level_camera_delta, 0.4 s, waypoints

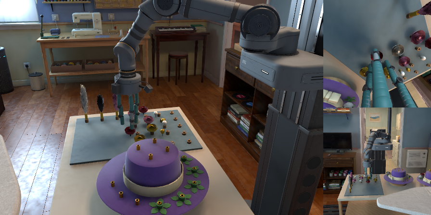R -128 503 980, 0 100 0, -32 0 95, 50. Camera 1336, 0 41 91, 100 0 0

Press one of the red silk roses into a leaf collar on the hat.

R499533499500500500500
